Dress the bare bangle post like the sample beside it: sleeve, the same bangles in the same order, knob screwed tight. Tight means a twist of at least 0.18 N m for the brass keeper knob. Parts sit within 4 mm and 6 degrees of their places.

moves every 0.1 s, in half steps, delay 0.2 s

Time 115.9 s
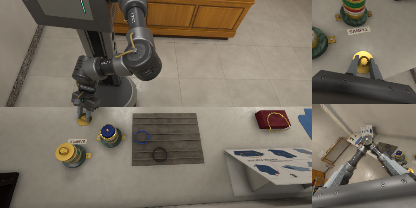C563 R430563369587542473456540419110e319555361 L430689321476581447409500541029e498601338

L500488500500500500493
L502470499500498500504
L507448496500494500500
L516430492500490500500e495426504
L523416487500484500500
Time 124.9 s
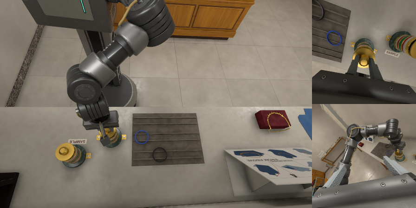C563 R430563369587542473456540419110e319555361 L465663301500600500400500497029e502569344

L500500500500612500500
L500500500500612500500e504500502
L500500500500612500500
L500500500500610500500e503502500
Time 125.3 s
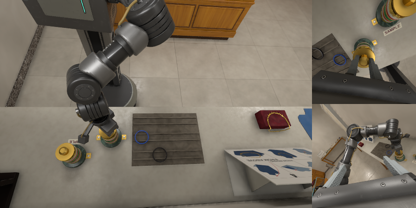C563 R430563369587542473456540419110e319555361 L465663301500600500429500570029e502569344

L500500500500612500500
L500500500500610500500e503502500
L500500500500610500500
L500500500500602500500
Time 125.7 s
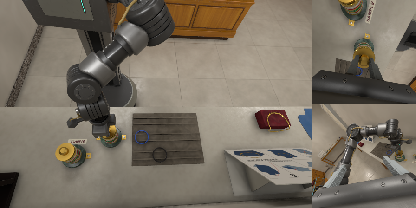C563 R430563369587542473456540419110e319555361 L465663301500600500502500600029e502568344

L500500500500566500500
L500500500500526500500
hold
hold
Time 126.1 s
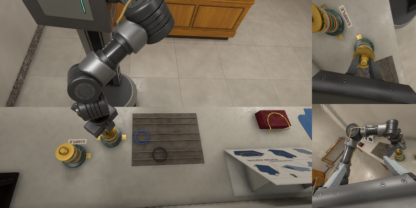C563 R430563369587542473456540419110e319555361 L465663301500600500557500582029e501567345

L500500500500500500513
hold
hold
hold
L500500500500492500500
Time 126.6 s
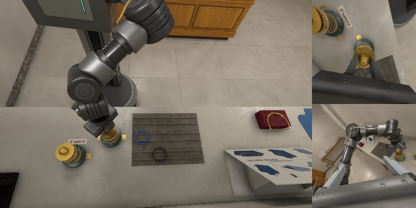C563 R430563369587542473456540419110e319555361 L465663301500600500557500582041e501567345

L500500500500456500500
L500498500500414500500
L500498500500394500500
L500500500500390500500
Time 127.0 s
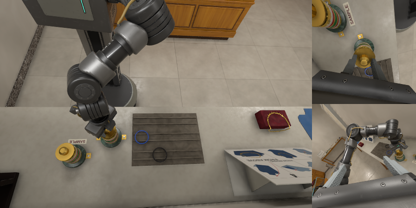C563 R430563369587542473456540419110e319555361 L465663301500600500539500592042e502568345

L500502500500390500500
L500500500500390500500
L500500500500390500500e507510499
L500500503500390500500
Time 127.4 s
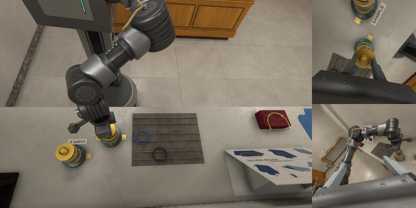C563 R430563369587542473456540419110e319555361 L465663301500600500460500592042e504572344

L498498501500388500500e500500500
L500500500500388500500e500500500
L500498500500388500500e498494501
L500500500500390500500e500500500
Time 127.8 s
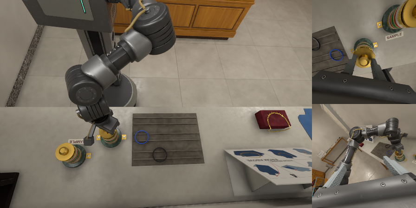C563 R430563369587542473456540419110e319555361 L465663301500600500406500535042e505575343

L500500500500390500500e498496501
L500500500500390500500e500500500
L500500500500390500500e503502500
L500500500500388500500e500500500
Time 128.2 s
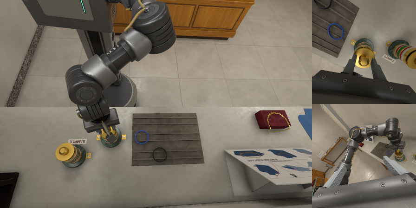C563 R430563369587542473456540419110e319555361 L465663301500600500410500457042e505574343

L501500502500390500500e500500500
L498498501500390500500e500500500
L500500500500388500500e500500500
L500500500500388500500e497496500
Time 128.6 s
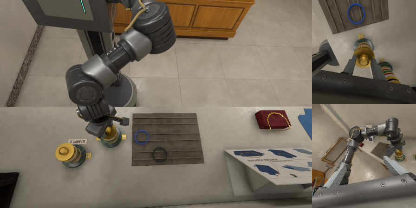C563 R430563369587542473456540419110e319555361 L465663301500600500468500405042e505574343

L500500500500390500500
L500500500501390502500e500500500
L501500502501388502500
L500498500500390500500e498494501
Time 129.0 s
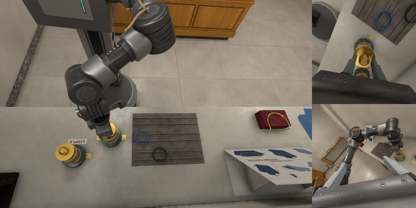C563 R430563369587542473456540419110e319555361 L465663301500600500547500412042e505574343

L500500500500388500500
L498498501500398500500e502506499
L501500502500434500500
L500500500500474500500
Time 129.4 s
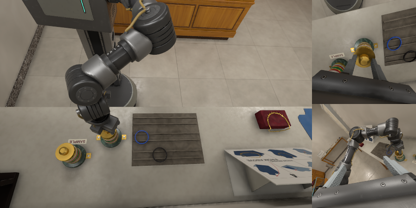C563 R430563369587542473456540419110e319555361 L465663301500600500596500472042e505574343

hold
L498500501500500500479
hold
hold
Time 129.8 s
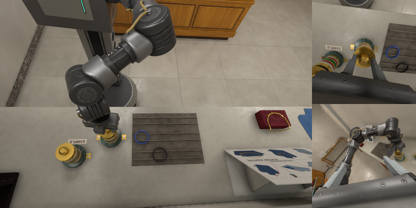C563 R430563369587542473456540419110e319555361 L465663301500600500600500492042e505576343

hold
L500500500500508500500
L500500500500546500500
L500500500500586500500
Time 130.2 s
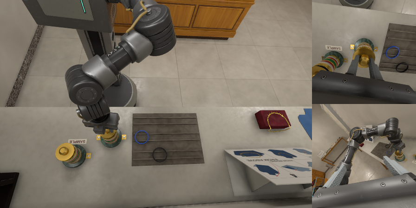C563 R430563369587542473456540419110e319555361 L465663301500600500600500491029e505576343

L500500500500606500500e490478503
L500500500500610500500
L500500500500612500500
L500500500500610500500
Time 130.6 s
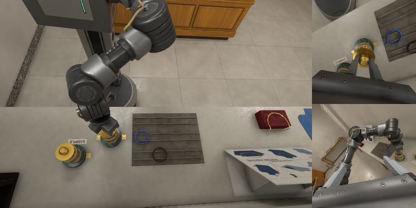C563 R430563369587542473456540419110e319555361 L465663301500600500577500436029e504573344

L500500500500610500500
L500500500500612500500
L500500500500610500500e500500500
L500500500500612500500
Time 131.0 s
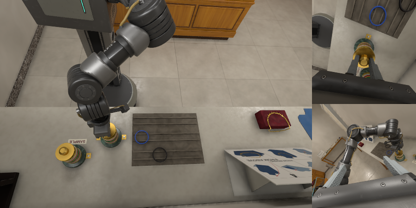C563 R430563369587542473456540419110e319555361 L465663301500600500507500400029e503569344

L500500500500612500500e502504499
L500500500500610500500
L500500500500610500500e503502500
L500500500500610500500
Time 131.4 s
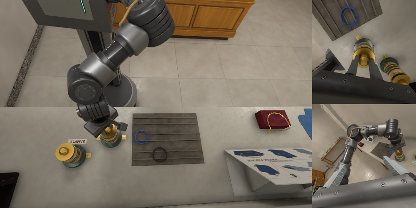C563 R430563369587542473456540419110e319555361 L465663301500600500433500426029e502569344

L500500500500610500500e503504500
L500500500498612501500
L500500500498612501500e502504499
L500500500500612500500
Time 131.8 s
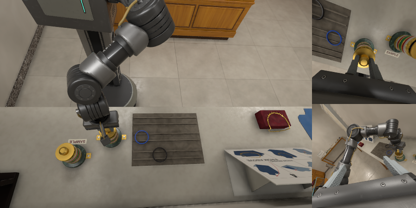C563 R430563369587542473456540419110e319555361 L465663301500600500400500497029e502569344

L500500500500610500500e502504499
L500500500500610500500
L500500500500610500500e503502500
L500500500500612500500e504506499
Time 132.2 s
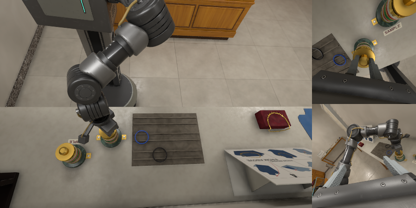C563 R430563369587542473456540419110e319555361 L465663301500600500429500570029e502569344

L500500500500612500500
L500500500500612500500e503500500
L500500500500610500500
L500500500500602500500
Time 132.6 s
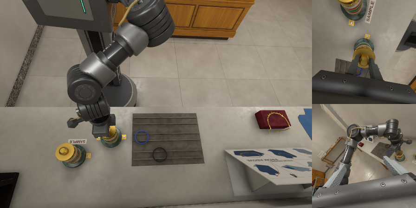C563 R430563369587542473456540419110e319555361 L465663301500600500502500600029e502569344

L500500500500566500500
L500500500500526500500
hold
hold
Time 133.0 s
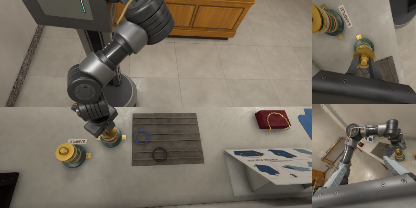C563 R430563369587542473456540419110e319555361 L465663301500600500557500582029e501567345

L500500500500500500513
hold
hold
hold
L500500500500492500500
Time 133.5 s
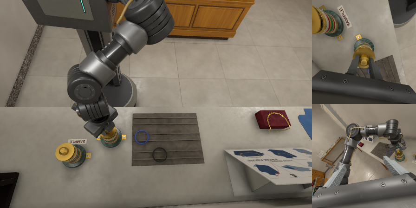C563 R430563369587542473456540419110e319555361 L465663301500600500558500582033e501567345

L500500500500454500500
L500498500500414500500
L500500500500394500500
L500500500500390500500
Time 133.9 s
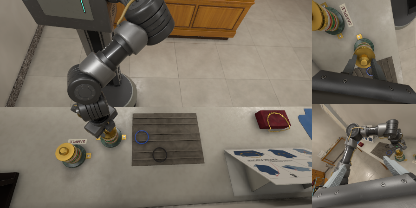C563 R430563369587542473456540419110e319555361 L465663301500600500546500589042e502568344

L501500502500388500500
L501500502500388500500
L500500500500388500500e504510499
L500500500500390500500
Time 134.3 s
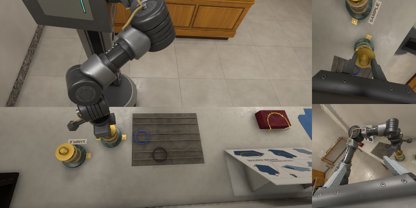C563 R430563369587542473456540419110e319555361 L465663301500600500470500596042e504573343

L498498501500390500500e498496501
L500500500500390500500
L500498500500390500500e497496500
L500502500500388500500e500498500
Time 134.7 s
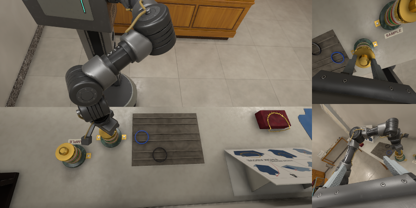C563 R430563369587542473456540419110e319555361 L465663301500600500410500545042e505575343

L500500500500390500500e498494501
L500500503500388500500
L500498500500388500500e500500500
L500500500500388500500e497496500
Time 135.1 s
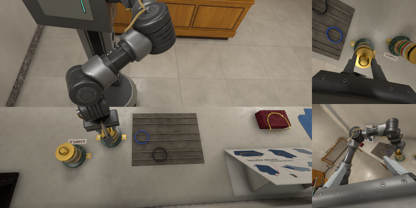C563 R430563369587542473456540419110e319555361 L465663301500600500406500467042e505574343

L500500500500390500500
L498500501500388500500e500502500
L500500500501388502500e497498500
L500498500500390500500e496492501
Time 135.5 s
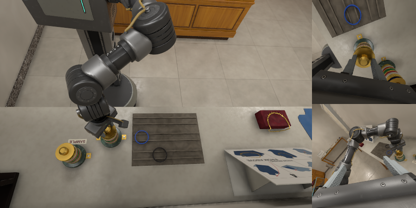C563 R430563369587542473456540419110e319555361 L465663301500600500459500409042e505575343

L501500502500390500500e500500500
L500500500500388500500e497498500
L500500500501390502500
L500498500500390500500e500500500
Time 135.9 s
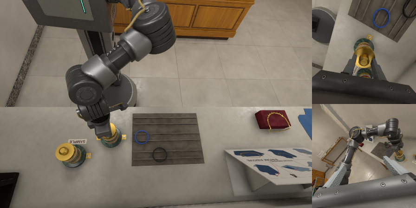C563 R430563369587542473456540419110e319555361 L465663301500600500538500407042e505574343

L501500502500390500500e500500500
L500498500500398500500
L500500500501432502500
hold
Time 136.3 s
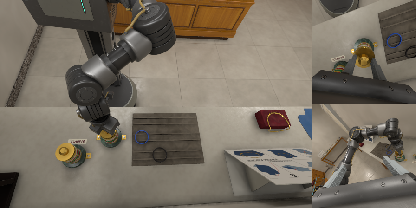C563 R430563369587542473456540419110e319555361 L465663301500600500593500462042e505574343

L500502500500496500500
L498500501500500500479
hold
hold
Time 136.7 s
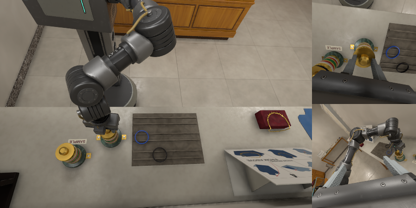C563 R430563369587542473456540419110e319555361 L465663301500600500600500492042e506576343

hold
hold
hold
L500500500500508500500
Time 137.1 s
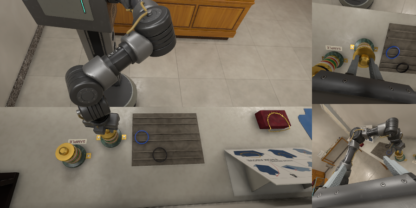C563 R430563369587542473456540419110e319555361 L465663301500600500600500492029e506576343

L500500500500546500500
L500500500500586500500e493480504
L500500500500606500500
L500500500500608500500
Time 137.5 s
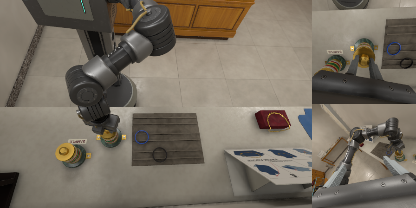C563 R430563369587542473456540419110e319555361 L465663301500600500595500470029e505576343

L500500500500610500500
L500500500500612500500e488476505
L500500500498610501500
L500500500498610501500e498492501
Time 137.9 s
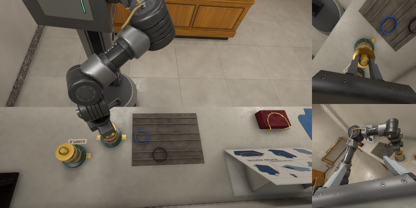C563 R430563369587542473456540419110e319555361 L465663301500600501545500411029e503572344

L500500500499610498500e504506499
L500500500499612498500
L500500500500610500500e500502500
L500500500500612500500
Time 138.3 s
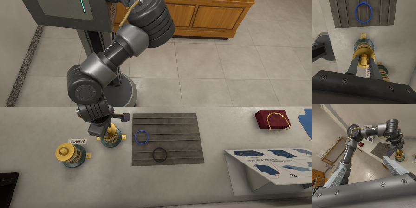C563 R430563369587542473456540419110e319555361 L465663301500600500468500405029e503569344

L500500500498612501500e503502500
L500500500498610501500
L500500500500612500500e502504499
L500500500500610500500
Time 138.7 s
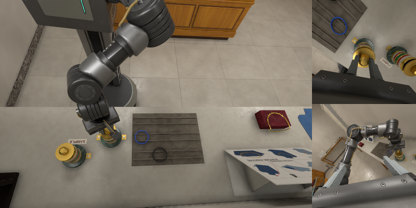C563 R430563369587542473456540419110e319555361 L465663301500600500409500459029e502569344

L500500500500610500500e503502500
L500500500500612500500
L500500500500612500500e504504499
L500500500500610500500
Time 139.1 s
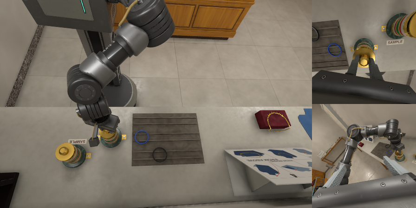C563 R430563369587542473456540419110e319555361 L465663301500600500407500537029e502569344

L500500500500610500500e502504499
L500500500500610500500
L500500500500610500500e503502500
L500500500500612500500
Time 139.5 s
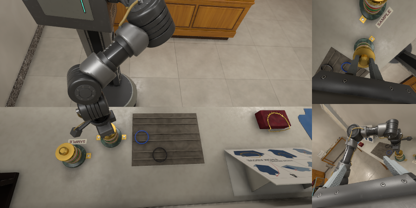C563 R430563369587542473456540419110e319555361 L465663301500600500462500592029e502569344

L500500500500612500500e500502500
L500500500500604500500
L500500500500566500500
L500500500500524500500
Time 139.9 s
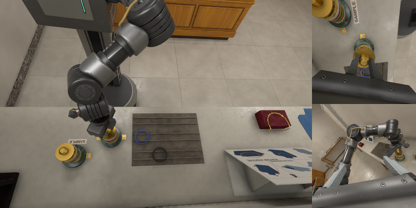C563 R430563369587542473456540419110e319555361 L465663301500600500540500592029e502569344

hold
hold
L500500500500500500513
hold
hold
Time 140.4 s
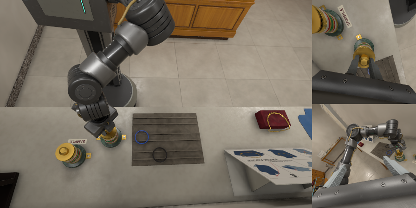C563 R430563369587542473456540419110e319555361 L465663301500600500557500582029e502568345

hold
L500500500500494500500
L498500501500456500500
L500500500500414500500
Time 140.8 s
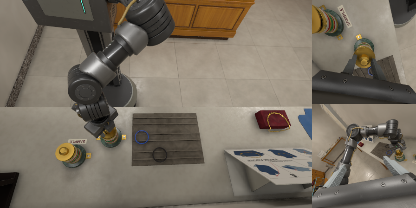C563 R430563369587542473456540419110e319555361 L465663301500600500557500582042e502568344

L500500500500392500500
L500500500500390500500
L500500500500390500500
L500500500500390500500
